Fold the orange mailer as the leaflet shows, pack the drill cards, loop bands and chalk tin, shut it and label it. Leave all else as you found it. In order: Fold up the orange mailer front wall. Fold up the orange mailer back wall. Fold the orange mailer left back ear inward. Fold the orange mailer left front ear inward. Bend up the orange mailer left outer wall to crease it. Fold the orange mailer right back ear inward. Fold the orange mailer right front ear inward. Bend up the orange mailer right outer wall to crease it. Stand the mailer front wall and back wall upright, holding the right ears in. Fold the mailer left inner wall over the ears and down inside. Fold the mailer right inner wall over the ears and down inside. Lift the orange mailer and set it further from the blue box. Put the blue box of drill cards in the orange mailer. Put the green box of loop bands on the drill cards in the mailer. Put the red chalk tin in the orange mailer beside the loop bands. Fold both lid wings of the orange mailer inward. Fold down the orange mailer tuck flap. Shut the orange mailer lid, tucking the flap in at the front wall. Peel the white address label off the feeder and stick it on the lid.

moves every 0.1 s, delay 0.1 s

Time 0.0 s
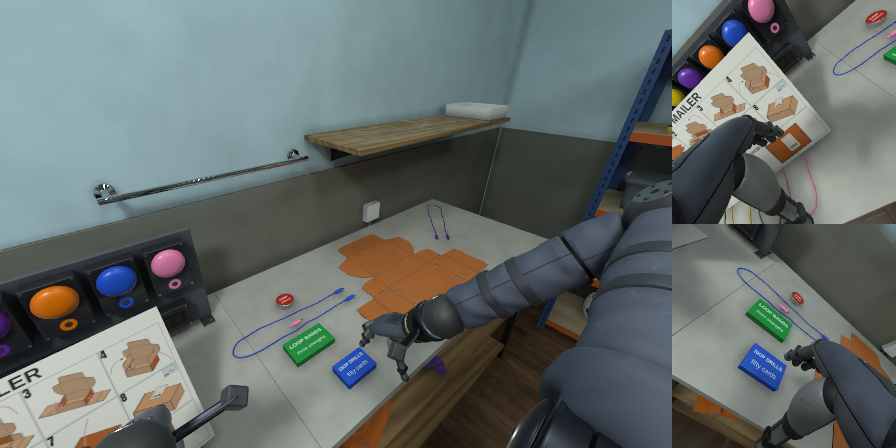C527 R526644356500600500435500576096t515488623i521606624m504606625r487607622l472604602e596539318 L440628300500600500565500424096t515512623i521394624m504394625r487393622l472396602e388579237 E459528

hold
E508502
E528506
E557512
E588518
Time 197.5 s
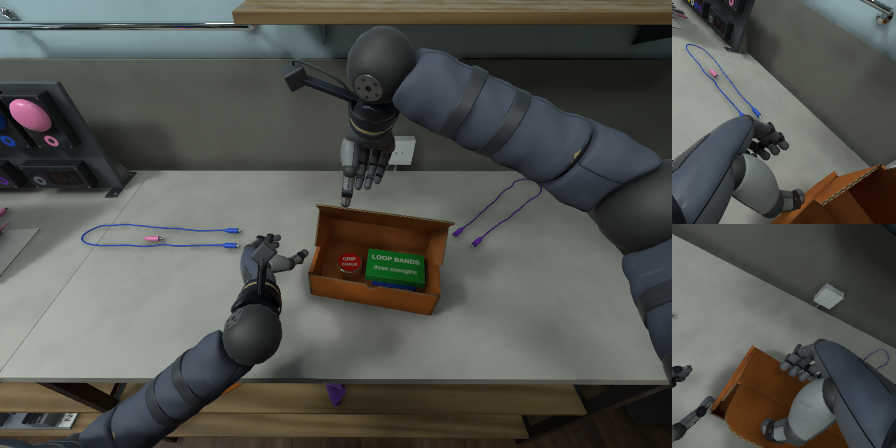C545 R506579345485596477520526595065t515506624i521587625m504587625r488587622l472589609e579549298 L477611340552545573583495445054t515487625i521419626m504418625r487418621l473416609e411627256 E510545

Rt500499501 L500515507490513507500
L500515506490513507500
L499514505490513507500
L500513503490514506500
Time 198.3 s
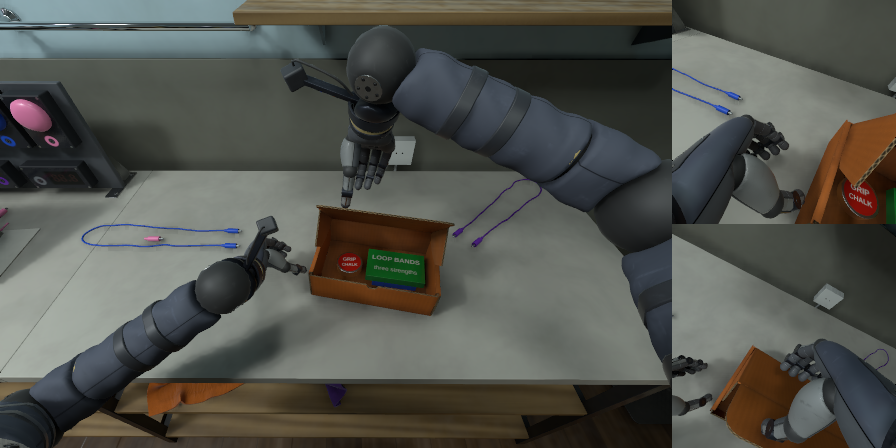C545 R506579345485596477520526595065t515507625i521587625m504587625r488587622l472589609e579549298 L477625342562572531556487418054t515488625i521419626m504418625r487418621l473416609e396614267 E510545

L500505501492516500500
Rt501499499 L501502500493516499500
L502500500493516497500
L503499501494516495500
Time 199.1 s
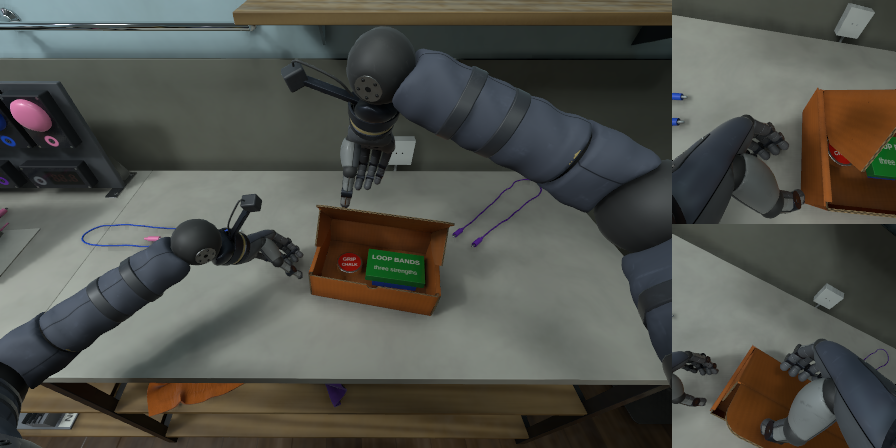C545 R506580345485596477520526595066t516506624i521587625m504587625r488587622l472589609e579549298 L479627342572567484509468406054t515488625i521419626m504418625r487418621l473416609e387602273 E510545

Rt499500501 L503497511502510485500
L503497513504508484500
Rt499500500 L503496515505506484500
Rt499500500 L505495516506504484500
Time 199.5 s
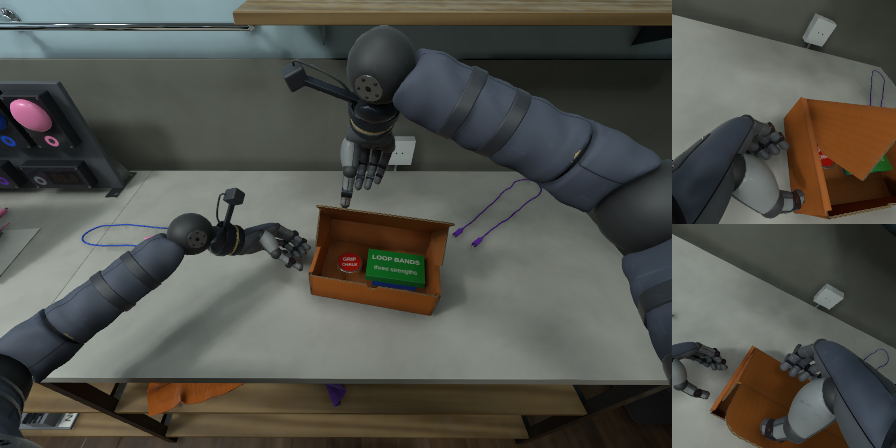C545 R506579345485596477520526595065t515506625i521587625m504587625r488587622l472589609e579549298 L481625346582551473488470405054t515488625i521419626m504418625r487418621l473416609e388603273 E510545

L508493518507502484500
L510492519508500484500
L511492519509498484500
L509494514507497488500
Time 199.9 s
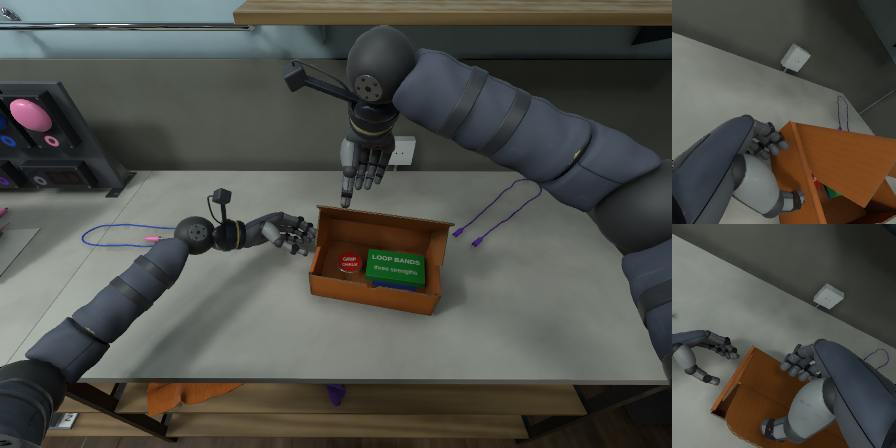C545 R506579345485596477520526595065t515507625i521587625m504587625r488587622l472589609e579549298 L484622353590535474479482404054t515488625i521419626m504418625r487418621l473416609e396611274 E510545

Rt499500499 L504497507
L501499502501499499500
hold
hold
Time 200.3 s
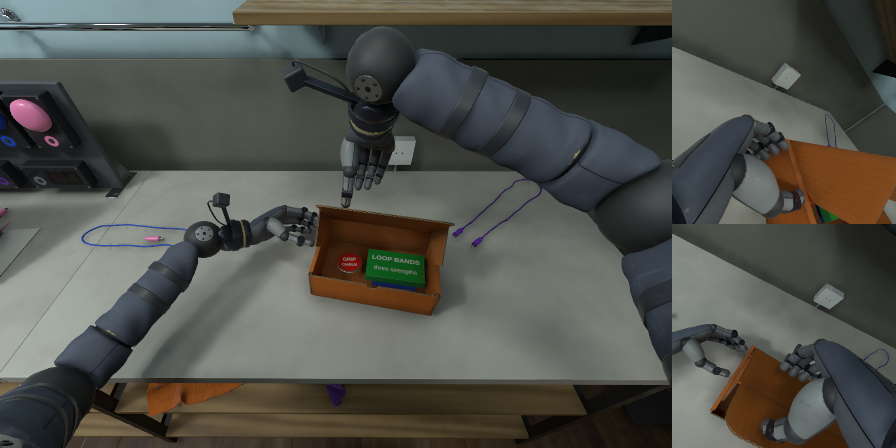C545 R506580345485596477520526595065t515507624i521587625m504587625r488587622l472589609e579549298 L487619359595524479480493402054t515488625i521419626m504418625r487418621l473416609e402615273 E510545

Lt500502500i500497499
Lt500513500i501484497m500492499r500496500l500499500
Rt501500500 Lt499529496i500470493m500478497r500485499l499491498
Lt500539487i500462486m500462488r500471494l498480492
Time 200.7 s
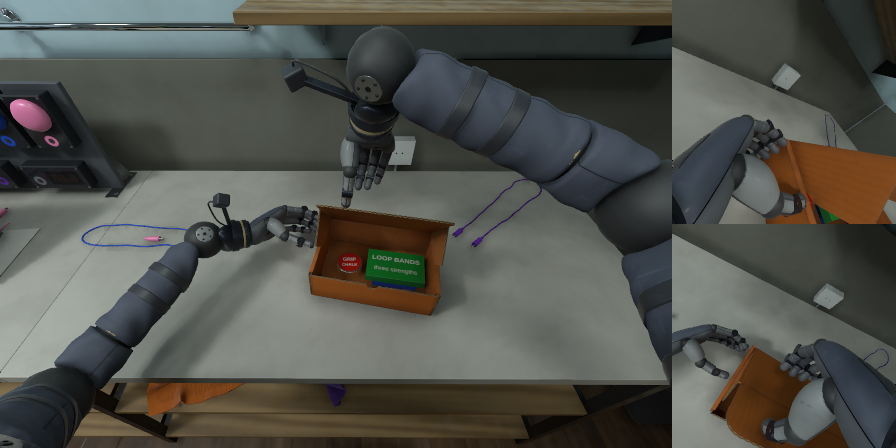C545 R506580345485596477520526595065t514507624i521587625m504587625r488587622l472589609e579549298 L487619359595524479480493402071t515496625i521408624m504412625r487415621l473415609e402615273 E510545

Rt501499501 Lt500534482i500469484m500464485r500463487l497468482
Lm500478489r501472488l499474483
Lt500508493i500493495m500489494l499483485
Lt500502497m500496497r500491494l499492491
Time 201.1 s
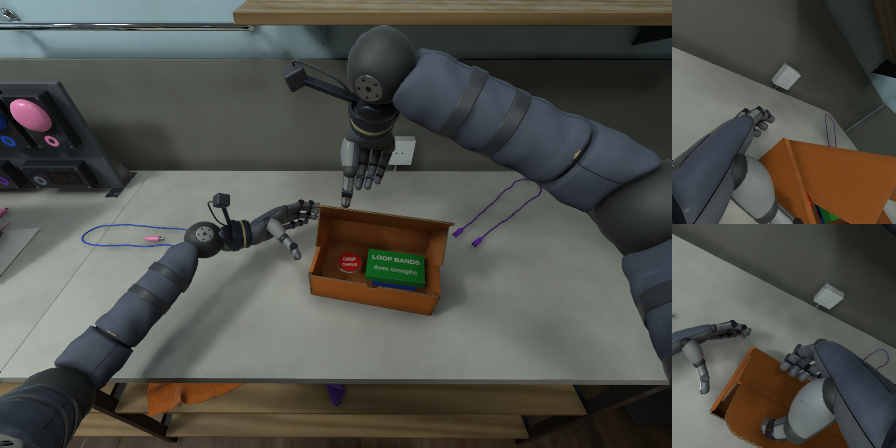C545 R506579345485596477520526595065t515507625i521587625m504587625r488587622l472589609e579549298 L487619358595524479480493402096t514535608i521372608m504373610r488376609l470381591e402615273 E510545

hold
L502499499t500498501i500501501m500502501r499500500l500500499
L506499497t500490508i500506504m500505503
L509500496t500496504i500505504m500504504r500505504l501503503
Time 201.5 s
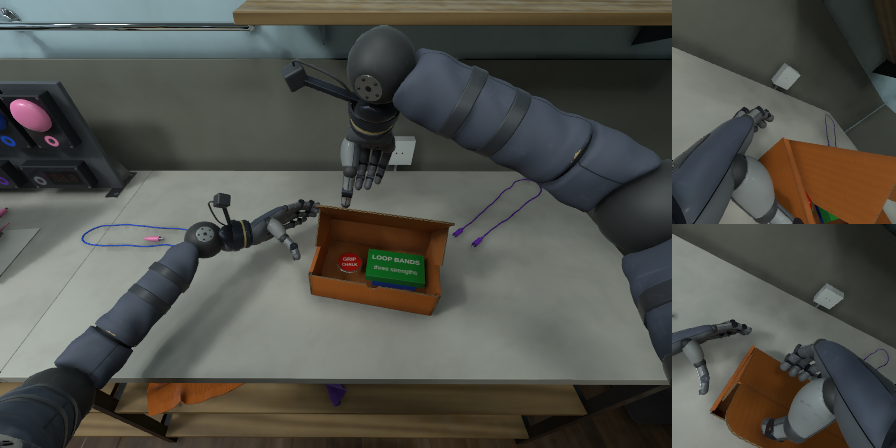C545 R506579345485596477520526595065t515507625i521587625m504587625r488587622l472589609e579549298 L488619358595524479480493402096t515535607i521371608m504371609r487371606l470378587e402615273 E510545

L510500496t500498503i500504504m500503504
L512500497t500500501i500503503m500504504r500505504l501502502
L514500497t500498502i500504504m500505504r500504504
Rt500498499 L516500496t500497502i500505504m500506504r500505504l500503502
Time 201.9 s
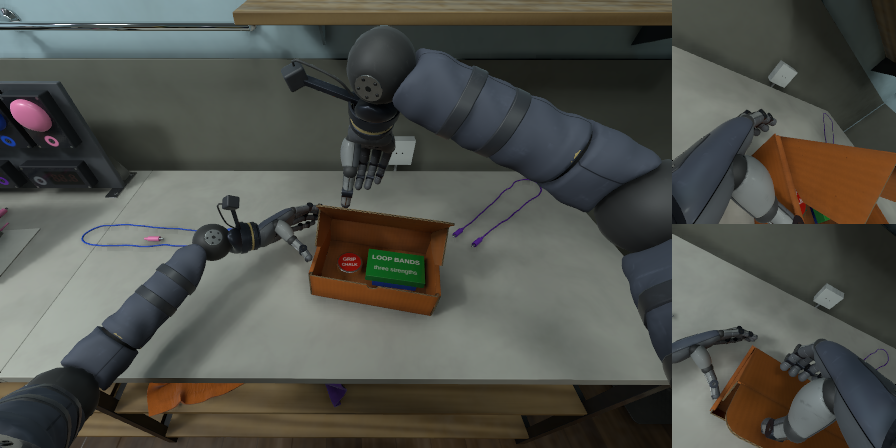C545 R506579345485596477520526595065t515507625i521587625m504587625r488587622l472589609e579549298 L493619357595524479480493402096t515530612i521377613m504377615r487376611l472383592e403616273 E510545

L516500496t500497502i500505504m500505504r500505503
L512499497t500497502m500503502e502500503
L506499498t500497502i500502501r500502501e500499502
Lt500497502i500502501e499499501
